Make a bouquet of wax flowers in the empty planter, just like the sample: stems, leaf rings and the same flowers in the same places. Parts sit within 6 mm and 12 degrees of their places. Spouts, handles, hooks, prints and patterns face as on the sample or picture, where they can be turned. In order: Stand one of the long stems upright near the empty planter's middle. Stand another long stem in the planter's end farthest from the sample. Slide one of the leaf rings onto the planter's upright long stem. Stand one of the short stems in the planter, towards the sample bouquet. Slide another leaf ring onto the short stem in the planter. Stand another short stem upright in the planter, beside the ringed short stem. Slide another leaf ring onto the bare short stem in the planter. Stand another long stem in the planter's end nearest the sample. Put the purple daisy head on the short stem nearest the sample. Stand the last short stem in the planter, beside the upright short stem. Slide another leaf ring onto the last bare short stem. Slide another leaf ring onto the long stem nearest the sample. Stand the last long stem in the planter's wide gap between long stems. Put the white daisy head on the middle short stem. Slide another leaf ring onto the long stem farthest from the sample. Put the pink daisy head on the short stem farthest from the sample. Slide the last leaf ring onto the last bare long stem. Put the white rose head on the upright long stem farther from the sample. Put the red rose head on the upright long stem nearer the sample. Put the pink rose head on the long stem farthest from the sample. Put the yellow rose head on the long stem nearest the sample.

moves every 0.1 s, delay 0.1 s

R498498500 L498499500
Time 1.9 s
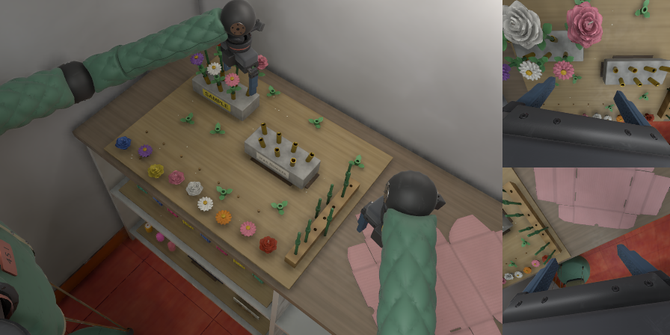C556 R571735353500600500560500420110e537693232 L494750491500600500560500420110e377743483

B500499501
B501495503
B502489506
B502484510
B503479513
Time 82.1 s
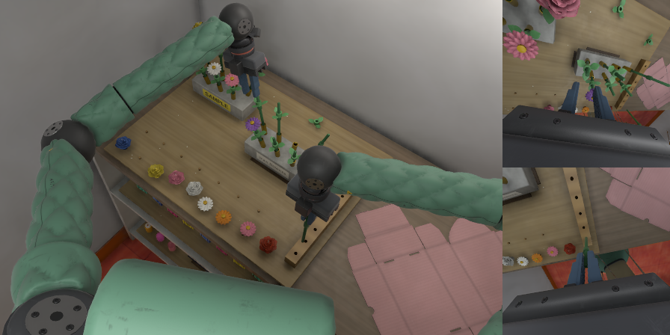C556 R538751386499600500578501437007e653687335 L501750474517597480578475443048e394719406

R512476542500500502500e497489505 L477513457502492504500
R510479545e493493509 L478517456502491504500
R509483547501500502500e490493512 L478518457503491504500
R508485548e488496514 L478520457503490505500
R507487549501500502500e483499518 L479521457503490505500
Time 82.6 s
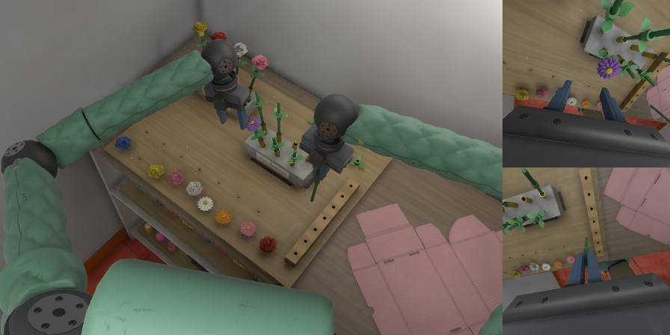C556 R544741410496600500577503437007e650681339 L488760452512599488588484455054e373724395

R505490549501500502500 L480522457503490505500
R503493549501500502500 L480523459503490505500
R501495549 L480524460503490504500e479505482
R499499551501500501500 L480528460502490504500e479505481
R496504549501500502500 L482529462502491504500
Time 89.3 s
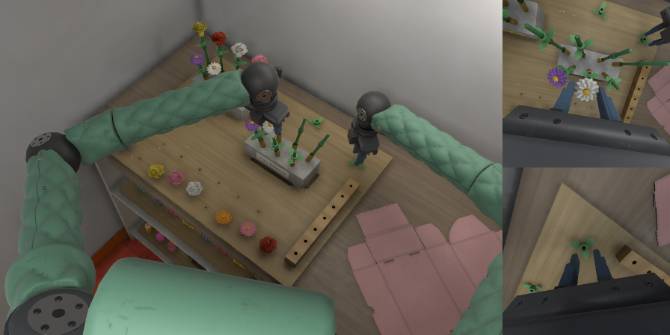C556 R582793454500600500512500401027e640706345 L516752450515597518578500437042e389723403

hold
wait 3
R500498499
R499498499
hold
hold
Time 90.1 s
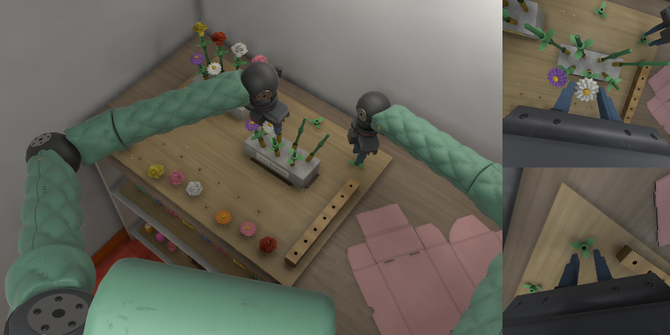C556 R582793455500600500512500401027e639706345 L516752450515597518578500437042e389723403

hold
R500499499 L502501496
R500500500 L503505494
R501503500 L504510494499501499500
R501505500 L504513495498501499500
R500507501 L504513497
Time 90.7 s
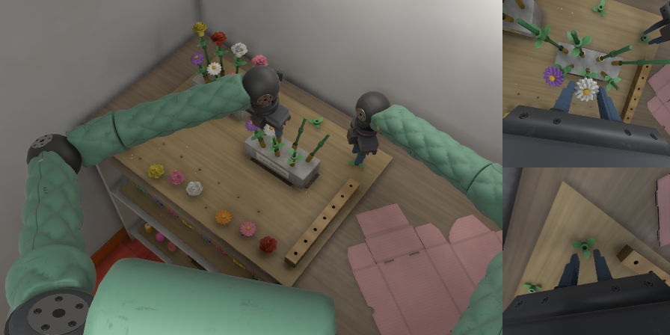C556 R582794455500600500512500401027e639707345 L517756449516597517577498437042e390726402

R499508501 L503510499
R500508499 L502509500
R500507498501500499500 L502509501
R500506499 L502508501
R500505499 L502508500
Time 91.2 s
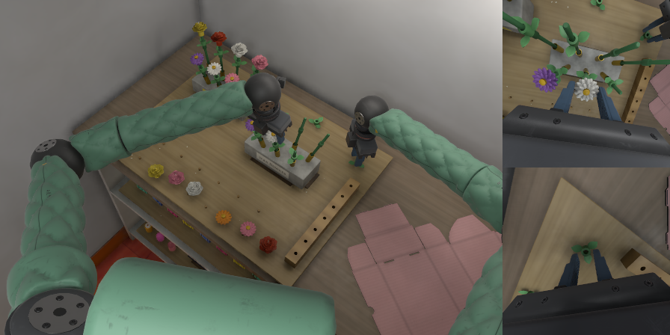C556 R582799455500600500512500401027e637709346 L518761449516597516577498437042e391728401

Re491502508 L501504500
R501501499 L500500499
hold
L500499499
R500498499500500500489
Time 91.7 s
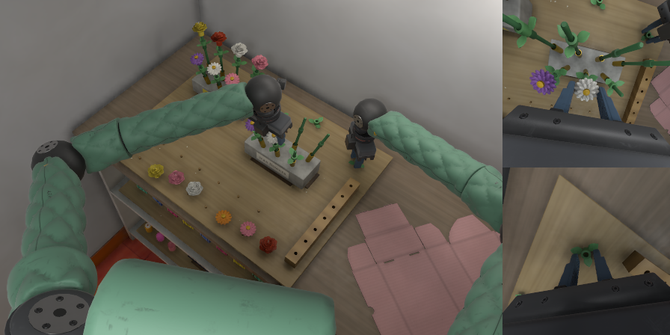C556 R582801456500600500512500401027e637708346 L518762449516597516577498437042e391729401

hold
hold
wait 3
L500499499500500500512
hold
hold
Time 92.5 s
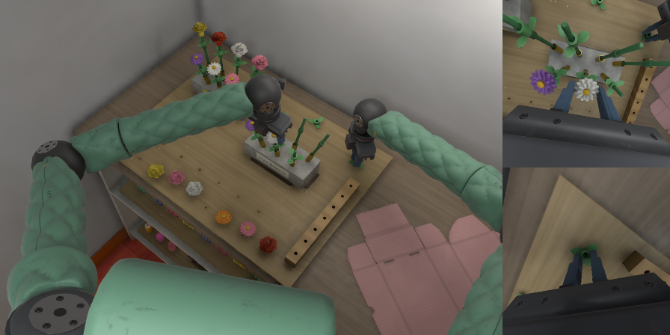C556 R582800456500600500512500401017e637708346 L518762449516597516577498437043e391729401

hold
hold
hold
R500494498 L500495498
R500488498500499500500 L499489497
R499477498501496501500 L497484493
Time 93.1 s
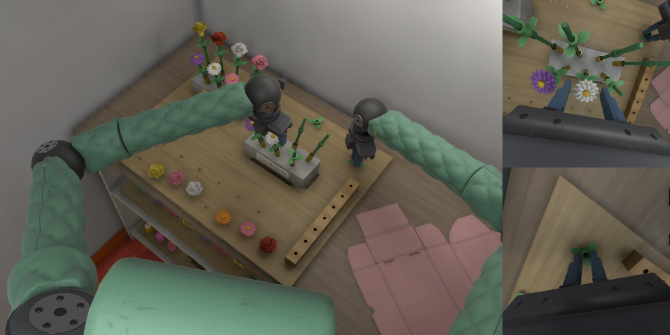C556 R582799455500600500513500401017e637708346 L518762449516597516577498437054e391728401

R496465497503492503500 L494482487500500501500
R493457496504488504500 L491489477499500502500e495496500
R491458493504485504500 L488503465498500502500e491502495
R488460492504483504500 L486517457496500503500
R487463492505484504500 L485525456496500504500
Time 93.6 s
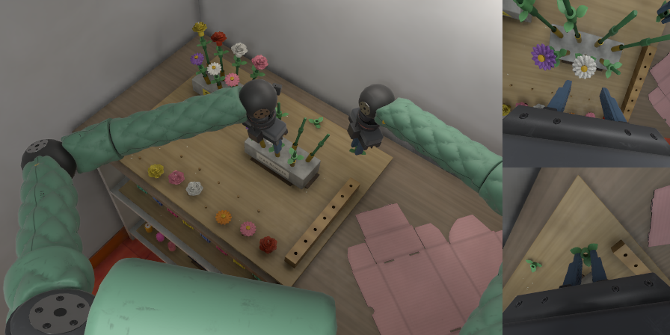C556 R578779453494600506535508407017e645699342 L512760435513598513577498437054e384728399

R486466492505484505500 L487527457496500504500
R486467492504484505500 L487528457495500504500
R486466491505484505500 L487531456495500505500
R484466489505484505500 L487532457495500505500
R483465487504484504500 L488531459495500504500e494513490
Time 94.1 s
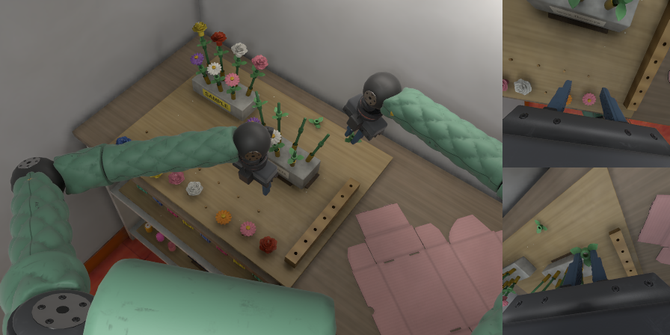C556 R570761449482598512560520422017e650694337 L505777413505600505577500437054e378736392

R480463486504484504500 L488532461496500504500
R479467487504486504500 L489530467497500503500
R482476489503490503500 L492523477498500502500
R487485492502494502500 L496516486
L499507494499500501500
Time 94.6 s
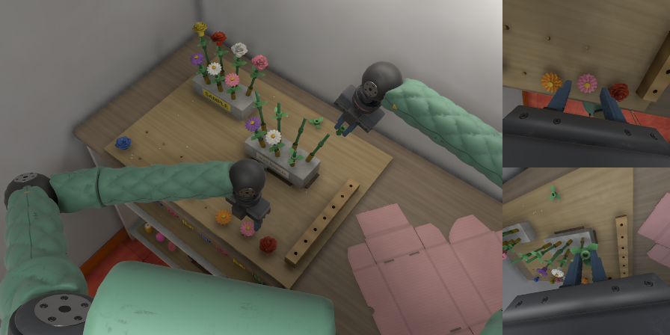C556 R560747443474596514574529439017e652691336 L500791398501600501578500437054e375741387

hold
hold
R500499498
L500499498
hold
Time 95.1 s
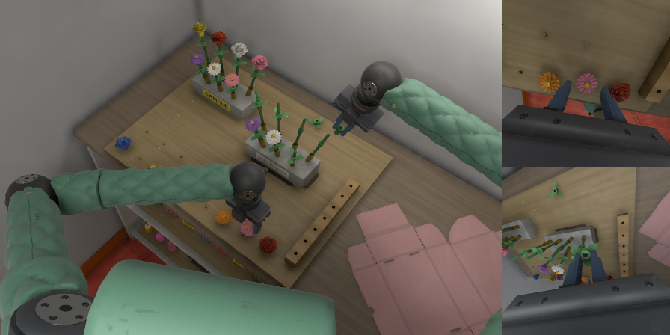C556 R560747443474596514574529439017e652691336 L500792398500600500578500437054e375742386

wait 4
R500499499
L500499500
hold
hold
hold
R496499498 L500499498
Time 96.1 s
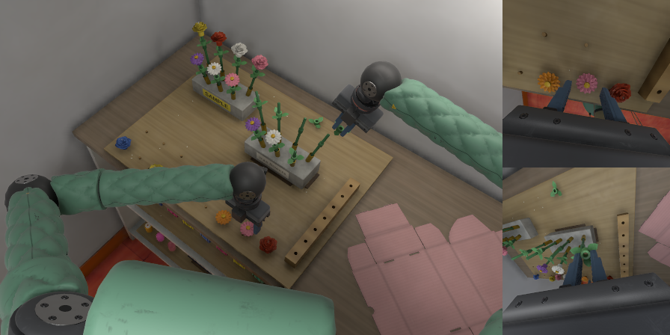C556 R560747443474596514574529439017e652691336 L500792398500600500578500437054e375742386

R491499497 L500501498
R487502496500499499500 L500503499
R485505497 L501505499
R488507498 L501507499
R494509500 L500508499
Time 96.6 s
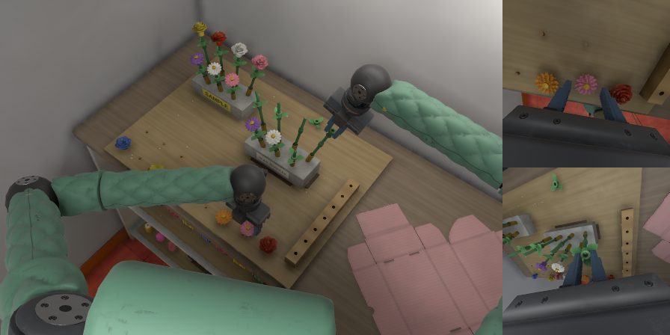C556 R554749443475596513574528439017e650692339 L500795398500600500577500437054e375743386

R497513500 L500507499
R496516501 L500506499
R495518502 L501505499
R494519502e489510509 L501504499
R495515501 L500502499
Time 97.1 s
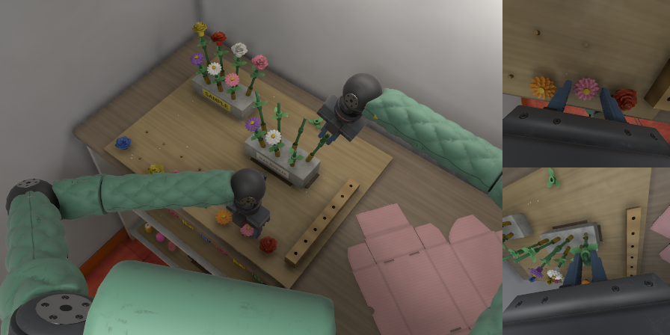C556 R551759444475596513574528439017e647696340 L500798398500600500578500437054e375744385

R497508500
R499503499 L500499498
hold
R501499498500500500510 L501499498500500500485
hold
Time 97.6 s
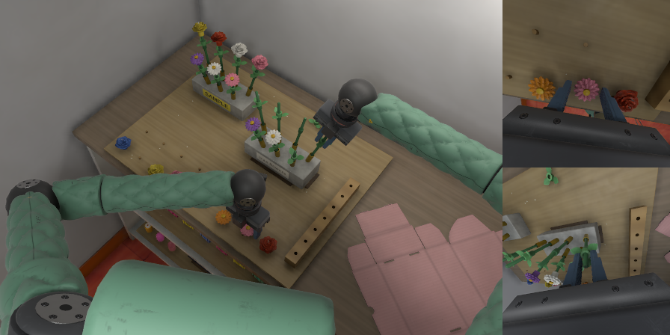C556 R550762444475596513574528439017e646697341 L500799398500600500578500437054e375744385

hold
hold
hold
R500498499
L500499499500500500496
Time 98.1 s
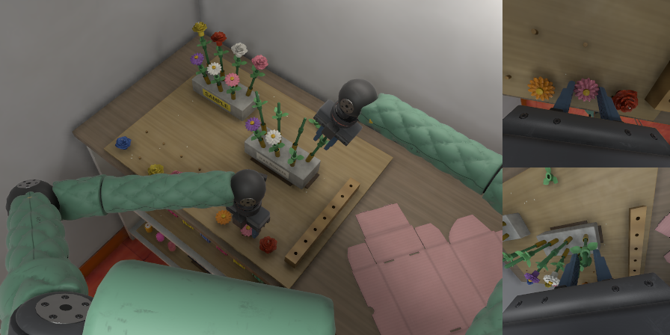C556 R550762444475596513574528439027e646697341 L500799398500600500578500437042e375744385

hold
hold
R502493498 L500493499
R504486497 L501485500501500500500
R507476496 L506475506502500500500
R509470495 L513468513503500500500
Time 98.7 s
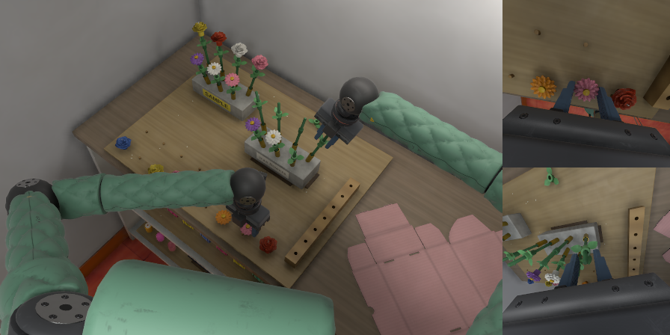C556 R551758444475596513574528439027e648695340 L500795398500600500577500437042e376743386

R515475497499500499500 L519464520505500500500
R521485502498500497500 L523464524506500500500
R533494508497501494500 L526463528507500500500e530486523
R542500511496501491500 L526465528507500500500
R548503513495500490500 L526466528508500500500
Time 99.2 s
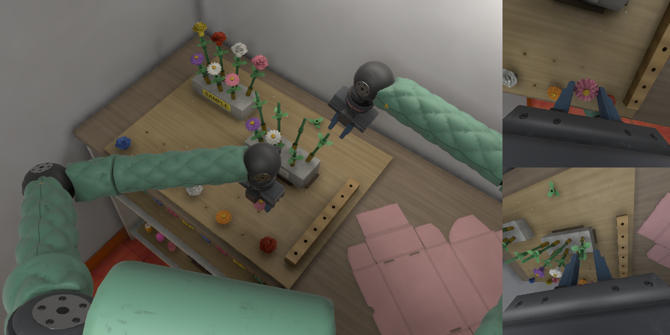C556 R563750446481598510575521438027e650689339 L512777411500599510577506437042e388736396

R549504513494500489500 L526465528508500500500
R546506512495500489500 L526466529508500500500
R540506511496500491500 L526468529507500500500
R529506508497501494500 L526468530507500500500
R517506505499501496500 L526471529506500500500e530483516
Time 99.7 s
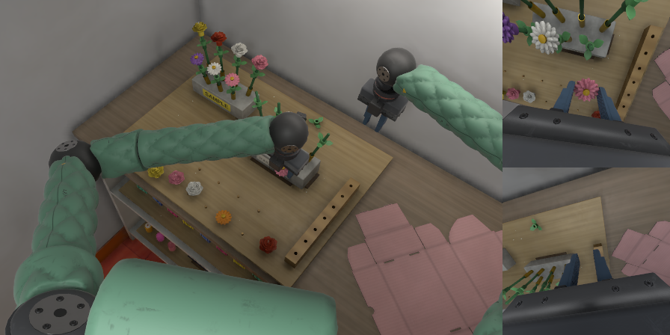C556 R587754453498600500577502437027e649685341 L526760427500597523578515439042e404728406

R506503501500500498500 L521479523505500500500
L514488516
L507494509
L502498503501500499500
R499498499
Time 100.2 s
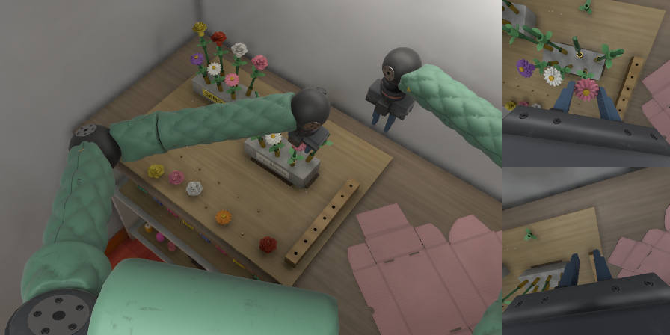C556 R590755453500600500577500436027e648686341 L535752437500596529578518439042e411724409

hold
hold
hold
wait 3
R498498499 L498498498
hold
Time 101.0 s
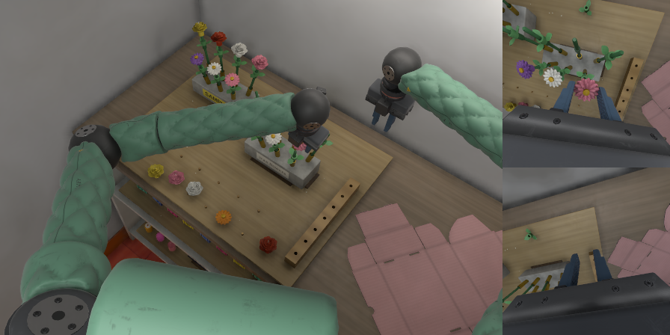C556 R590755454500600500577500436027e648686341 L535753437500596529578518440042e411724409

R498498499
hold
hold
L497502499
L495505498499500500500
L494510499498501499500
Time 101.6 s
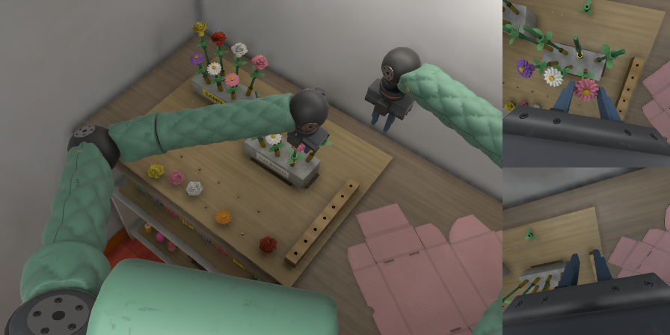C556 R590755454500600500577500436027e648686341 L533754436500596528578518440042e410725409

L495513500
L496513501
L498509502
L500509502
L500509502
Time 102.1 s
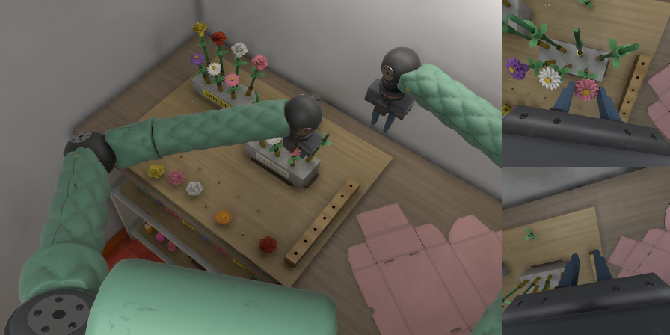C556 R590755454500600500577500436027e648686341 L532761438501596527577516439042e408728407

L500508502
L499507502
R499499500
L499500500
L499499499
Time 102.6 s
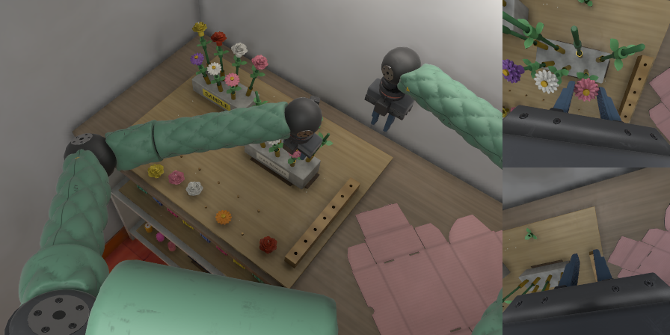C556 R590755454500600500577500436027e648686341 L532763438502596527577516439042e408729406

hold
hold
hold
L499499500500500500512
hold
hold
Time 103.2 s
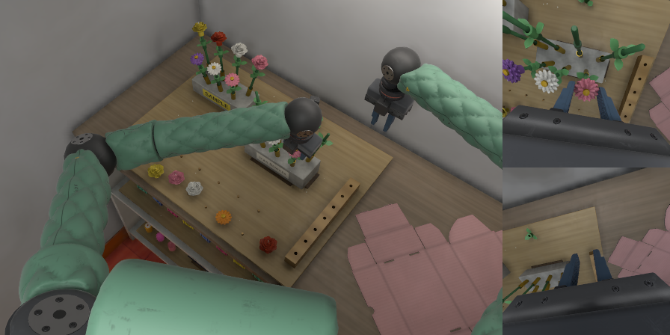C556 R590755454500600500577500436027e648686341 L532763438501596527577516439054e408729406

hold
R497500501500499500500 L500495497
R494504506501497500500 L500487495
R489510513503494499500 L495483494499500500500
R484516520505490498500 L487483493499501500500
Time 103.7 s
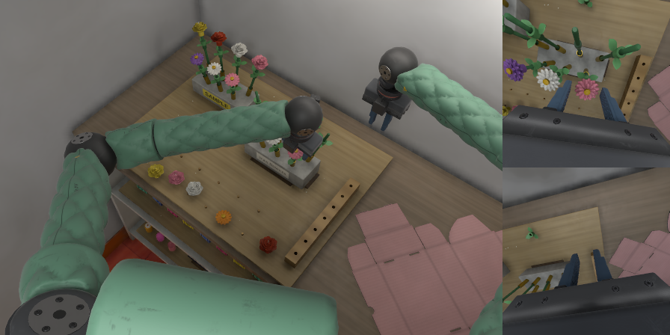C556 R588758457500600502580501440027e646687344 L532759437501596527577516439054e407728407

R480519525507487498500e474511522 L473489492498504500500e477493497
R479520526508485498500 L458498493497507501500e462493492
R480518524508484499500 L449506493495508501500e454495487
R481518522508484499500 L446510493494509502500
R482518522508484498500 L446513494494511502500
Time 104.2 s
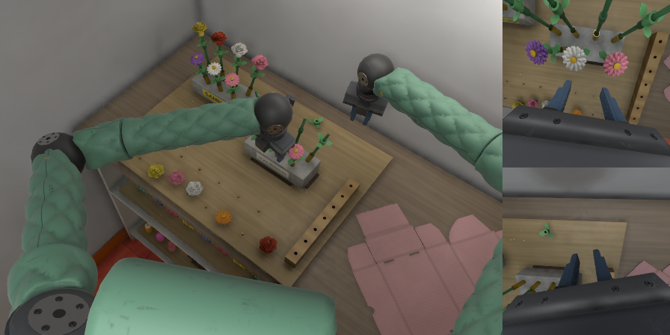C556 R577769470501599515593505465027e636692351 L510759434503598520569513428054e386724402

R483518522508484498500 L447516494494511502500
R483517521508485498500 L449518494494511502500
R484517520508485499500 L450519495494512502500
R482518521508484499500 L449522494494512502500
R482518520508484498500 L452524494494511502500
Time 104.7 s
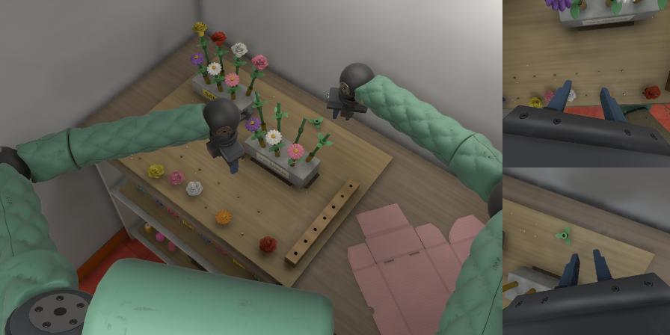C556 R569778482498596527600504491027e629697356 L484769432503599510553507415054e364721391

R480520520508484498500 L455528495495510502500e473493481
R478523521508485499500 L458533496495509502500
R479521519507487499500 L468532496496508502500
R482519512505490499500 L481529497497505501500
R489512506503494499500 L492519498499503501500
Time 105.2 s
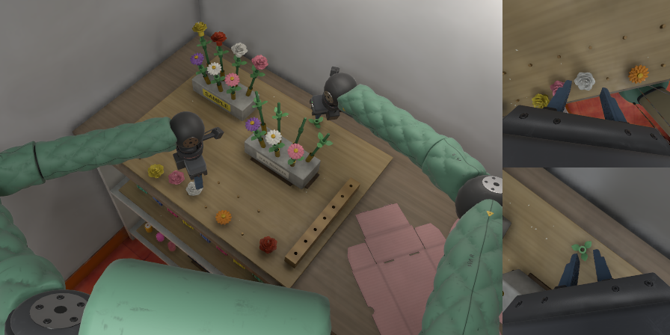C556 R557790493492592538598501519027e618705361 L463786430500600500537500407054e348718380

R495505501 L498507498
R499500498 L500500499
R500498498501500501500 L501499499500500500500
R500498498
R500499498500500500500
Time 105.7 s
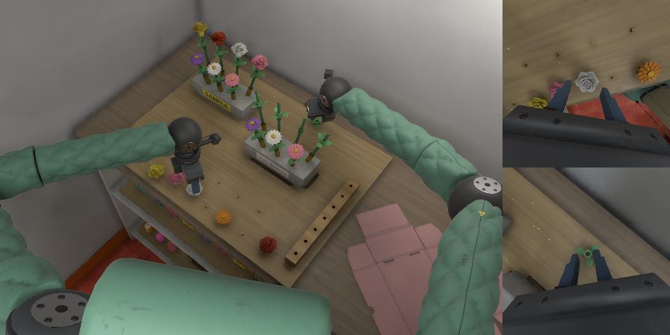C556 R555793494491591540597500522027e615708362 L461790430500600500536500407054e347719378

hold
hold
hold
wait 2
R502497498 L502498498
R503498498
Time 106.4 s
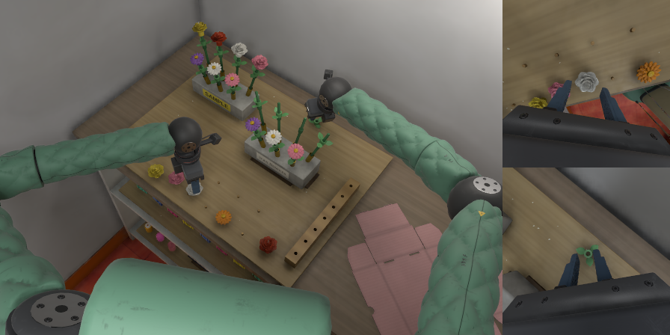C556 R555793494491591539597500522027e615708362 L461790430500600500536500407054e347719378

hold
hold
hold
R500501499
R500506499500502500500
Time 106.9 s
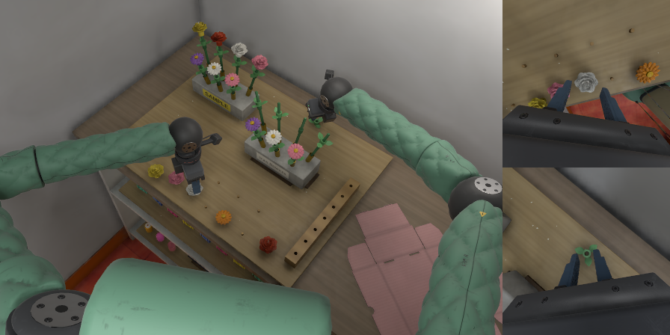C556 R555793494491591539597500522027e615708362 L462790430500600500536500407054e347719378

R501512498500503500500
R501515498501503500500
R501511499
R500506499500501500500 L501498499
R500502499
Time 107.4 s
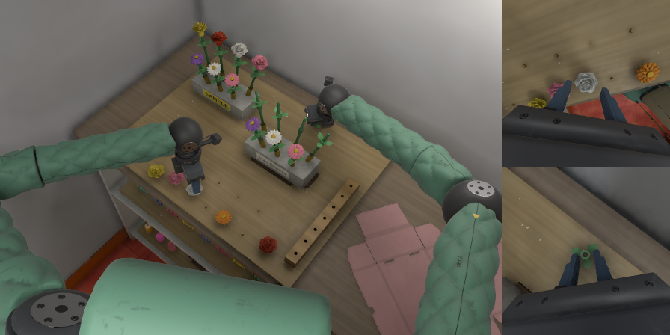C556 R556800494493591540598500518027e613711362 L462790430500600500536500407054e347719378

R500500498
hold
R501497498500500500489
hold
R500498499
hold
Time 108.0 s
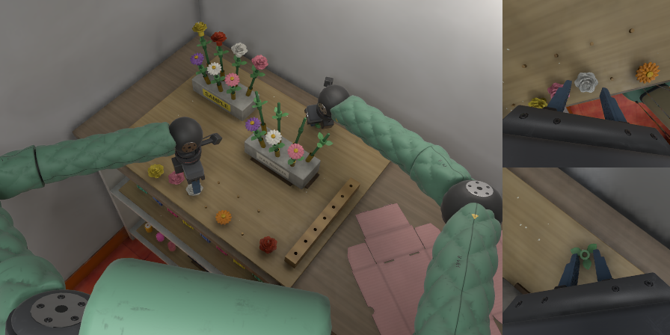C556 R556800494493591540598500518017e613711362 L462790430500600500536500407054e347719378

hold
hold
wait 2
R500499498
hold
hold
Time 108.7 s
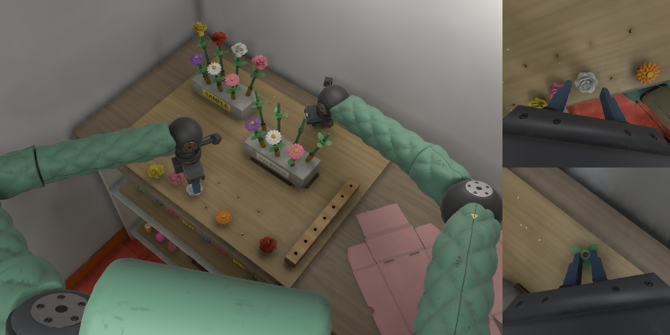C556 R556801494493591540598500518017e613711362 L462790430500600500536500407054e347719378

hold
R501492498
R503484496
R511473488500502500500
R519466480500504501500
R524460475500505501500
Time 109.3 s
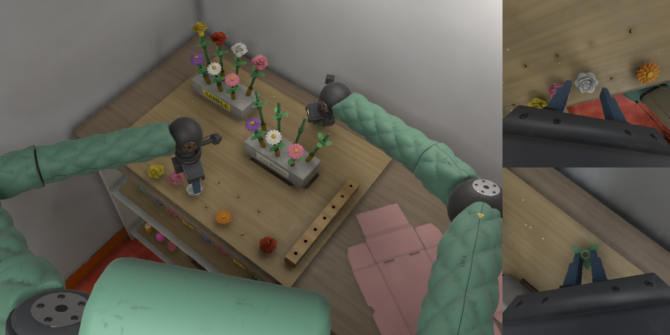C556 R558793491494591540599500516017e622706359 L462790430500600500536500407054e347719379

R523459473500506501500
R522456473500506501500
R520456473499507501500
R518455474499507502500
R517455474499507502500
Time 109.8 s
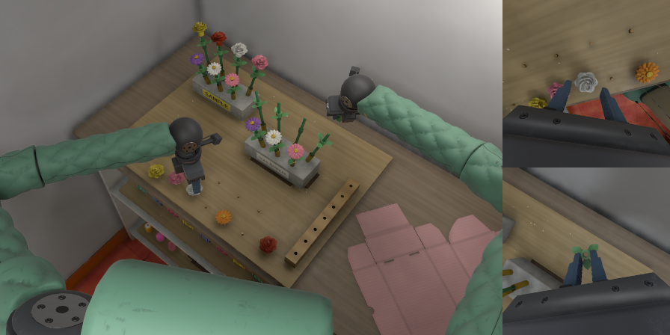C556 R569771477496591541600502505017e640694348 L462790430500600500536500407054e347719378

R516453473499508502500
R514452474499509501500
R513452474499509501500
R511452474499509502500
R509450474499509502500
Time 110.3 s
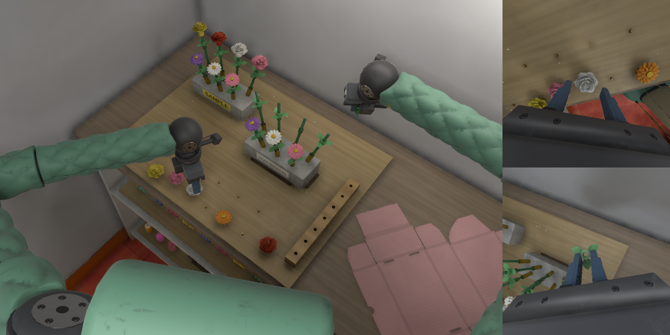C556 R577747464500592540599505489017e652682338 L462790430500600500536500407054e347719378

R507449475499509502500
R504450475499509501500
R501450476499509501500
R498449476500509502500
R494450477500509502500
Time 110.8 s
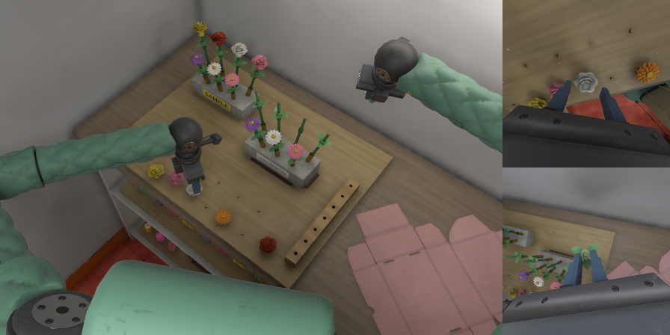C556 R579721451504592539596507473017e658670331 L462790430500600500536500407054e347719378

R487453478499509502500e495477504
R479458481499509501500
R471474488499508501500
R465493496499507501500
R464515504499507502500
